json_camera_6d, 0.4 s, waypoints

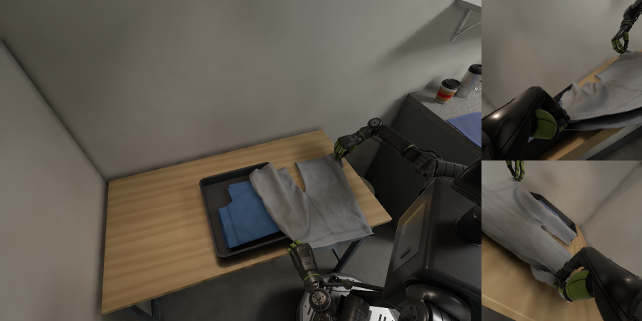R 504 -17 1300, -29 71 65, -92 0 -40, 0, tips 16 39 124, 22 52 126, 8 53 127, -13 47 122, -28 49 109. L 220 330 957, -9 6 99, 20 98 -4, 0, tips 12 -43 123, 21 -49 125, 4 -52 127, -12 -47 122, -27 -49 109. Base. Camera 1029, -4 -66 -75
{"right": {"position": [0.504, -0.017, 1.300], "rotation": [0.283, 0.706, -0.649, -0.915, -0.003, -0.402], "gripper": 0.000, "thumb": [0.016, 0.039, 0.124], "index": [0.022, 0.052, 0.126], "middle": [0.008, 0.053, 0.127], "ring": [-0.013, 0.047, 0.122], "little": [-0.028, 0.049, 0.109]}, "left": {"position": [0.220, 0.330, 0.957], "rotation": [0.977, -0.190, 0.099, 0.195, 0.980, -0.044], "gripper": 0.000, "thumb": [0.012, -0.043, 0.123], "index": [0.021, -0.049, 0.125], "middle": [0.004, -0.052, 0.127], "ring": [-0.012, -0.047, 0.122], "little": [-0.027, -0.049, 0.109]}, "base": [0.000, 0.000, 0.000]}

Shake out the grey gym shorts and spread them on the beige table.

{"right": {"position": [0.502, -0.039, 1.276], "rotation": [0.282, 0.708, -0.647, -0.927, 0.027, -0.375], "gripper": 0.000, "thumb": [0.021, 0.081, 0.099], "index": [0.018, 0.024, 0.112], "middle": [0.005, 0.038, 0.118], "ring": [-0.013, 0.047, 0.122], "little": [-0.028, 0.050, 0.109]}, "left": {"position": [0.219, 0.330, 0.958], "rotation": [0.974, -0.200, 0.103, 0.206, 0.977, -0.052], "gripper": 0.000, "thumb": [0.022, -0.084, 0.096], "index": [0.018, -0.024, 0.110], "middle": [0.005, -0.034, 0.117], "ring": [-0.012, -0.048, 0.122], "little": [-0.027, -0.049, 0.109]}, "base": [0.000, 0.000, 0.000]}
